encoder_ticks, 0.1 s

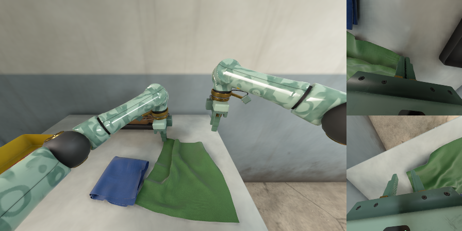R joints 116 27 -89 72 140 -122 7, 621 -171 950, -2 1 -100, -99 16 2, 35. L joints 95 9 -67 65 118 -125 2, 625 41 874, 0 -9 -100, 100 -6 1, 2. Torso joints 188. Base. Head 0 32. Camera 227 0 1242, 85 0 -52, 0 -100 0
3363,2352,1040,2862,3641,657,2132,35,3133,2146,1288,2783,3390,625,2075,2,188,0,0,2048,2048,2407

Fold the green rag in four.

3366,2343,1026,2861,3645,679,2193,35,3131,2156,1294,2786,3392,625,2062,4,188,0,0,2048,2046,2407
